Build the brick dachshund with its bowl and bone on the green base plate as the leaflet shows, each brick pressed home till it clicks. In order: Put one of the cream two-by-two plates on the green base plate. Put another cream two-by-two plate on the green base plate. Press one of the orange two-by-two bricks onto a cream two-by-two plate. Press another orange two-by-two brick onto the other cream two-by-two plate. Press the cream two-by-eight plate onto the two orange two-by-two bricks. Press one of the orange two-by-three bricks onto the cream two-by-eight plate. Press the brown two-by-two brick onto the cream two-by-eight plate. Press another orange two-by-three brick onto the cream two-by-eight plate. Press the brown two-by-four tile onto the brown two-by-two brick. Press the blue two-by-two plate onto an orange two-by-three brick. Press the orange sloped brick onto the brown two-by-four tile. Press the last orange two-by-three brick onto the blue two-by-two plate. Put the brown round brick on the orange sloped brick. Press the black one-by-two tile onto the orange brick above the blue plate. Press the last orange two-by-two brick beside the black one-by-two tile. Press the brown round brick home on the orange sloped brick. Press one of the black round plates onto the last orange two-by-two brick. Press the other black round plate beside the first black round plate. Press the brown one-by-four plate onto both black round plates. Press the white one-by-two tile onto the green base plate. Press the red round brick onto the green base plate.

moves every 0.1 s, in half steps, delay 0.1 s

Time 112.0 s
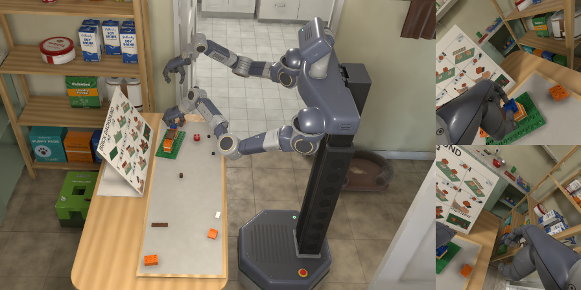C542 R462788680500600500402500520042t515518624i524575625m506575625r490541566l479539560e543782706 L462826642500600500598500480008t518469606i518438608m506455563r490457556l478459551e526788567

L502504492
hold
L502502496
L501504497
hold
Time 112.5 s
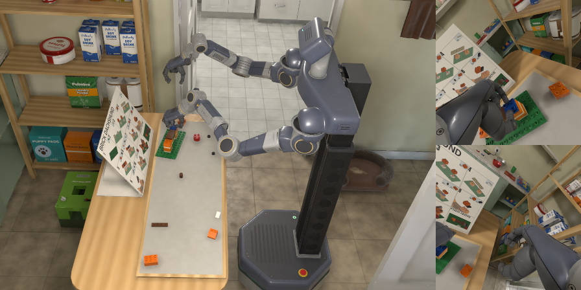C542 R462788680500600500402500520042t515518624i524575625m506575625r490541566l479539560e543782706 L461827641500600500597500477008t518469606i518438608m506455563r490457556l478459551e526789566

L503502498
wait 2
L503504498
L503506498
L503512498
L503518498500500500500
L503522498t499498499i501506498
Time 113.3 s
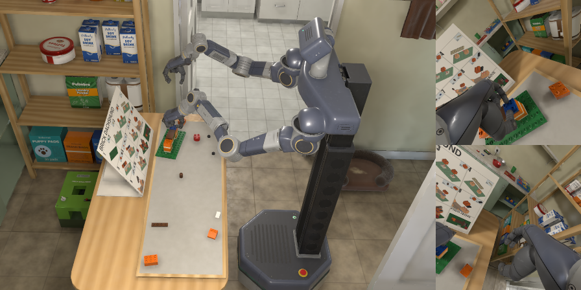C542 R462788680500600500402500520042t515518624i524575625m506575625r490541566l479539560e543782706 L461828641499600500597501477008t518469606i518437608m506455563r490457556l478459551e526789566

L502522496
L502522499
hold
Lt500497499i501505499
hold
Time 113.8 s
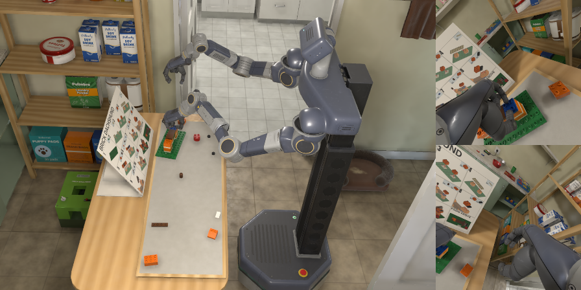C542 R462788679500600500402500520042t515518624i524575625m506575625r490541566l479539560e543782706 L461829641499600501597502477008t518469606i518437607m506455563r490457556l478459551e527790566

L503520498t500498499i500504499
L503510498t500499500i500501500
L503500498t500501500i500499500
L502496499t500503501i500498500
L502494499t500504500i500496500
L503480498t500505501i500495500
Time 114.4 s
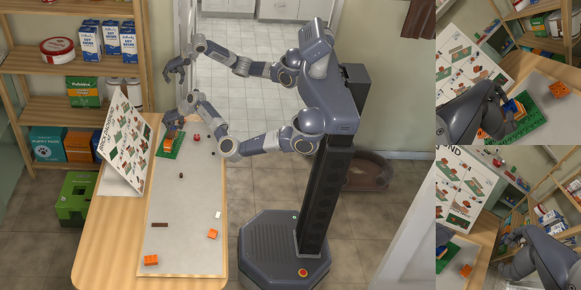C542 R461788680500600500402500520042t515518624i524575625m506575625r490541566l479539560e543782706 L461829641500600500597500477011t518471606i518436607m506455563r490457556l478459551e526790566

L505464497t499505500i499495500m500501505r500500503l500500503
L502452496i499496501m500502507r500501504l500501503
L503448498m500501507r500502507l501502506
L503454498m500500506r500501504
L502462499r500500503l500500503
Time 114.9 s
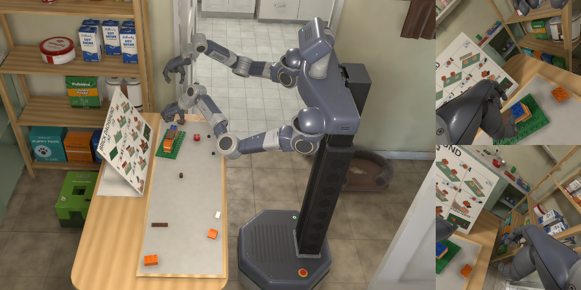C542 R462788680500600500402500520042t515518624i524575625m506575625r490541566l479539560e543782706 L462818641500600500597501477018t517477606i517430608m506457570r490459562l479460556e525786566

L502478499m500499503r500500502l500500502
Lr500500502
Lr500500502
Ll501500501
Lr500501501
B501506500
B502516500
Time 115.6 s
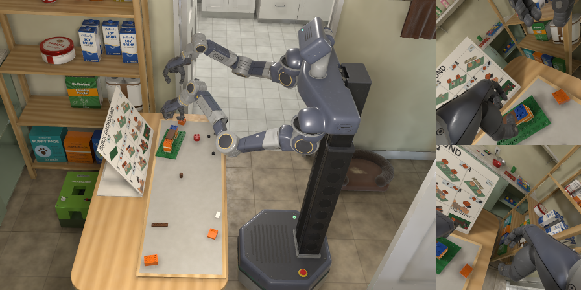C542 R461788680500600500402500520042t515518624i524575625m506575625r490541566l479539560e543782706 L461815641500600500597500477019t517477606i517430608m506456574r490459566l479461559e524784567

B503528500
B505539500
B506549501
B507556501
B507561501
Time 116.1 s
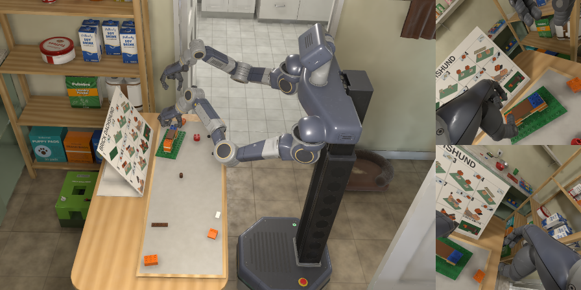C542 R459788663500600500402500520042t515518624i524575625m506575625r490541566l479539560e541782689 L459815624500600500597500477019t517477606i517430608m506456574r490460566l479461560e522784550

B508563500
B508564500
B508563500
B507560501
B507554501
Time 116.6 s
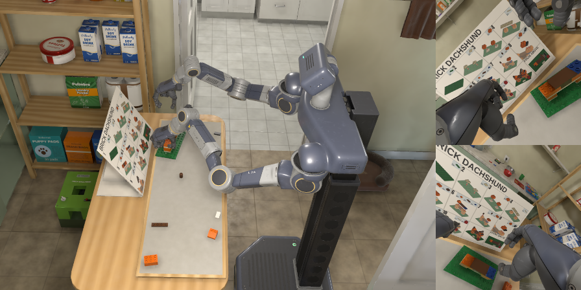C542 R455788628500600500402500520042t515518624i524575625m506575625r490541566l479539560e536782655 L455815589500600500597500477019t517477606i517430608m506456574r490460566l479461560e518784516

B506546501
B505537500
B503527500
B502515500
hold
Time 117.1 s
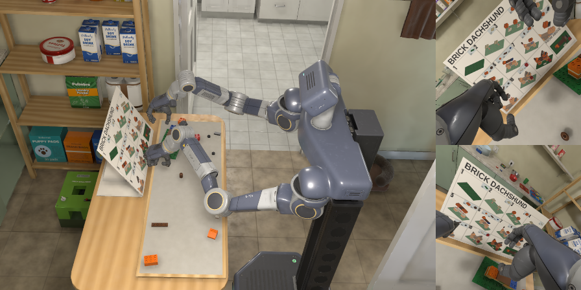C542 R451788604500600500402500520042t515518624i524575625m506575625r490541566l479539560e533782631 L451815565500600501597500478019t517477606i517430608m506456574r490460566l479461560e515784492

hold
L503504486500504500500 B500500500
R505500497500498500500 L504508456500510500500
R512504472500490500500 L502512423500518500500
R525512451500480500500 L503516406500524500500
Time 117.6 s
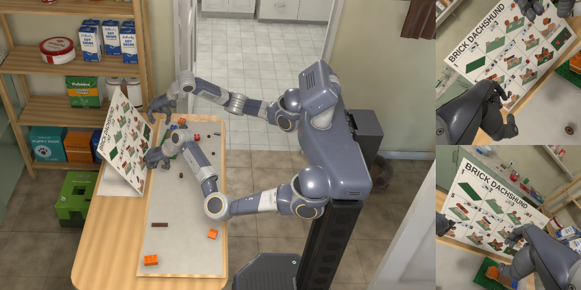C542 R452789604500600500402500519042t515518624i524575625m506575625r490541566l479539560e533782630 L452816561500600500597500474019t517477606i517430608m506456574r490460566l479461560e515787486

R538524435501466502500 L503518403500530500500
R550532424500452500500 L503518406500534500500e521532415
R553534419500442500500 L503518410500536500500e523524421
R551532419500436500500 L503518413499536498500e524520432
R546530422500434500500 L502516416499536498500e524516444
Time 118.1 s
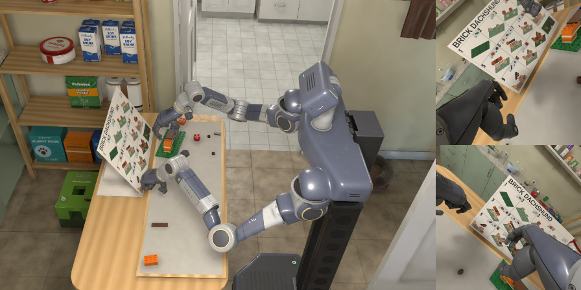C542 R462795586500600500401500483042t515518624i524575625m506575625r490541566l479539560e537791629 L452821535499600500586501448019t517477606i517430608m506456574r490460566l479461560e520796463

R543528426500436500500 L502514418500536500500e523512450
R543526429499436498500 L503516420500536500500e522508455
R541526433499434498500 L503516420500534500500
R539526437500434500500 L502514418500534500500
R539526437498436501500 L502516418500536500500
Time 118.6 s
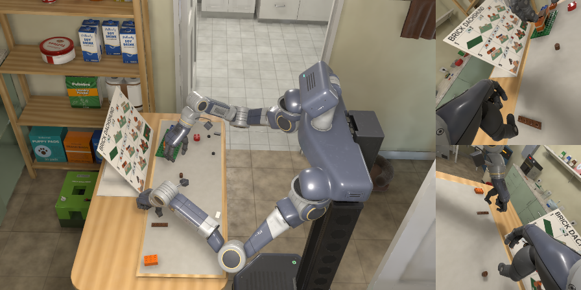C542 R473803566500600500429500429042t515518624i524575625m506575625r490541566l479539560e538797625 L452825513500600500564500423019t517477606i517430608m506456574r490460566l479461560e527800449

R540524438499436498500e485502481 L502518416499536498500
R540524438499436498500e478498479 L503518413499536498500
R538524439500434500500e473498472 L502518408498536501500
R538526439500434500500e472498466 L501518407498534501500
R537524438500436500500e468494461 L503516413500528500500
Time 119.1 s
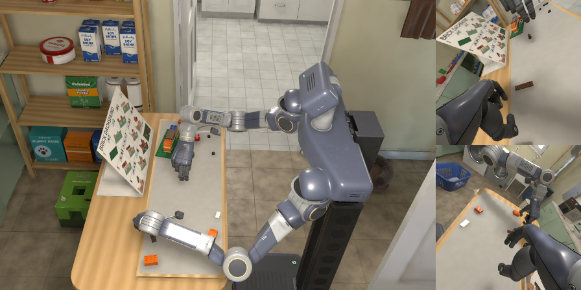C542 R483811549500600500483500401042t515518624i524575625m506575625r490541566l479539560e534798619 L452831490500600500535500406019t517477606i517430608m506456574r490460566l479461560e529799442

R539526437498436501500e466492458 L502514426500522500500
R540526435498436501500 L503514444498516501500
R540526435500436500500 L501512460498510501500
R544528433500434500500 L502508479
R546528429500436500500
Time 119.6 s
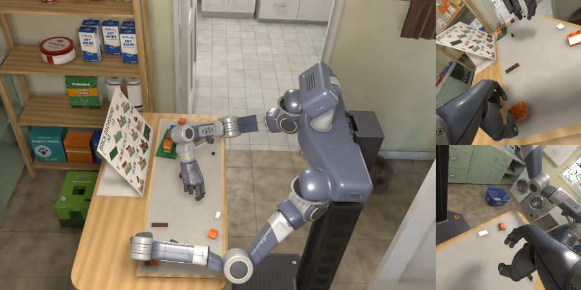C542 R493818532500600500543500410042t515518624i524575625m506575625r490541566l479539560e525796607 L452835472500600500517500401019t517477606i517430608m506456574r490460566l479461560e528794439

R547530424500436500500
R547532421500438500500 L504498502
R548532425498446501500e480484419
R544528433498458501500e487484429
R532524448498470501500
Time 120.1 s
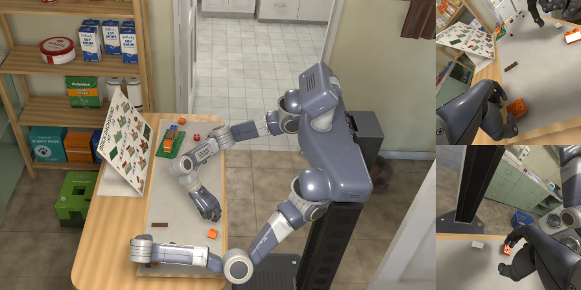C542 R506827511500600500586500449042t515518624i524575625m506575625r490541566l479539560e517793585 L452835470500600500517500401019t517477606i517430608m506456574r490460566l479461560e529794438

R524522464500480500500
R513512484500490500500
hold
R502498503
hold
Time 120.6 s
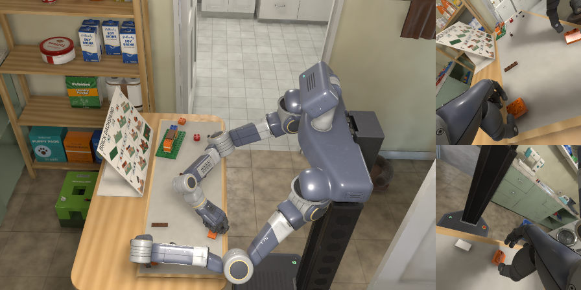C542 R511831502500600500593500464042t515518624i524575625m506575625r490541566l479539560e516791576 L452836470500600500517500401019t517477606i517430608m506456574r490460566l479461560e528794438

hold
hold
R502500503 L502498503
hold
L503498505
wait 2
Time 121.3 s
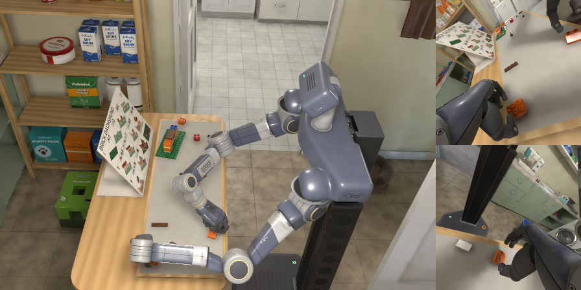C542 R511831502500600500593500464042t515518624i524575625m506575625r490541566l479539560e517792576 L452835471500600500517500401019t517477606i517430608m506456574r490460566l479461560e528794439

hold
R498512501
R496526501
R498532501
R498530501
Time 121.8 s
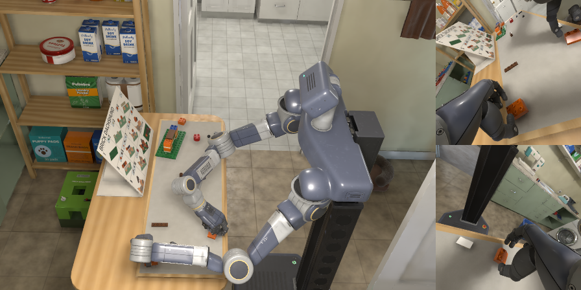C542 R510835502500600500593500464042t515518624i524575625m506575625r490541566l479539560e517793575 L452836471500600500517500401019t517477606i517430608m506456574r490460566l479461560e529794439

R501522502
R501514502
R501506502
hold
hold
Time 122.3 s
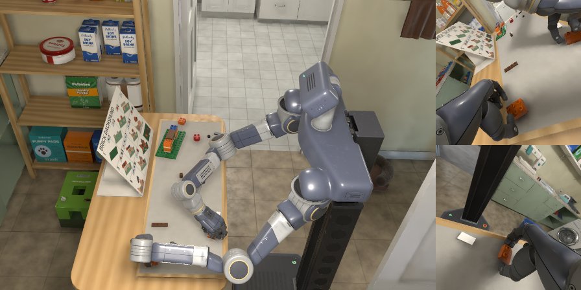C542 R510840502500600500593500464042t515518624i524575625m506575625r490541566l479539560e518795575 L452835471500600500517500401019t517477606i517430608m506456574r490460566l479461560e529794439

Rt500504500i500497500m500496500
Rt500505500i500496500m500495500
Ri500496500m500495500
Rt500504500i500496500m500495500
Rt500504500i500496500m500495500
Ri500496500m500495500
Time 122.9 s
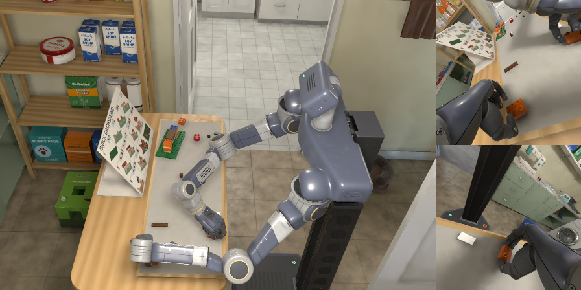C542 R510840502500600500593500464031t515523624i524569625m506568626r490541566l479539560e518795575 L452836471500600500517500401019t517477606i517430608m506456574r490460566l479461560e529794439

Rt500499500i500496500m500500499
Rt500504499i500499500m500498499
Rt501512497i499498499m500495498r500500498l500500498
Rt501519495i499495498m499492497r500500497
R502496503i499493498m499491497l500500497
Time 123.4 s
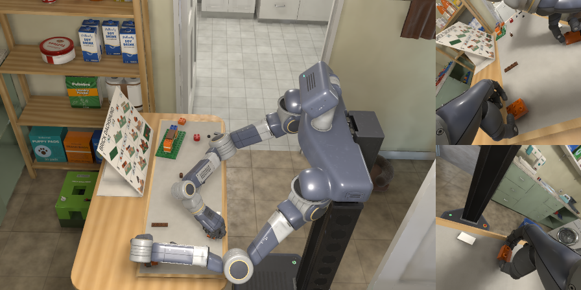C542 R510840502500600500593500464028t515525624i523568625m507567625r490541565l479539558e518794575 L452836471500600500517500401019t517477606i517430608m506456574r490460566l479461560e529794439

R502474503498502501500t501516496r500500497
R500454510498506501500r500500497l501501498
R486454539500522500500r500500497l501501498e495494545
R470466572500540500500r500500497l500501498e505506581
R460476593500554500500e520520598
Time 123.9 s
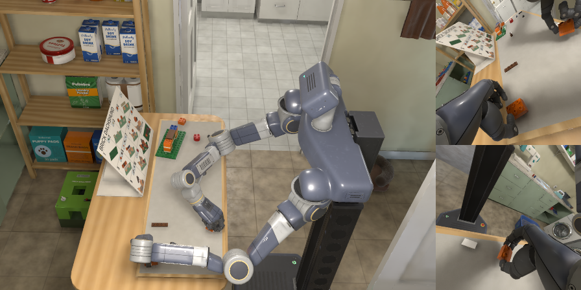C542 R507831508500600500588500453027t515525624i523568625m506567625r490541560l479540555e517793580 L452836471500600500517500401019t517477606i517430608m506456574r490460566l479461560e529794439

R458484597500560500500r500501497l500500498e534526598
R459490595500562500500e540526589
R461490588500562500500l500501498e546524580
R465490583500564500500r499501499e550524568
R466490580500564500500e550520558
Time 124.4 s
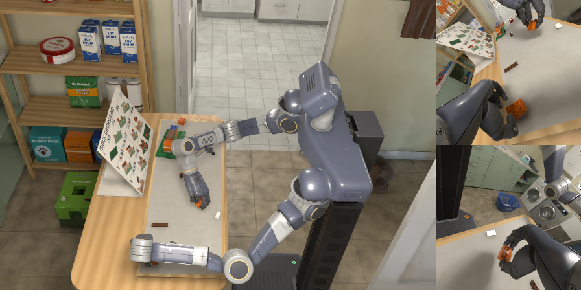C542 R495828533499600500549500413027t515525624i523568625m506567625r491541557l479541552e527800606 L452835471500600500517500401019t517477606i517430608m506456574r490460566l479461560e529795438

R466492577500564500500e549520549
R468492573500564500500e549518542
R470492572500562500500
R470492572500562500500
R469492571502564499500r500501499l500500499
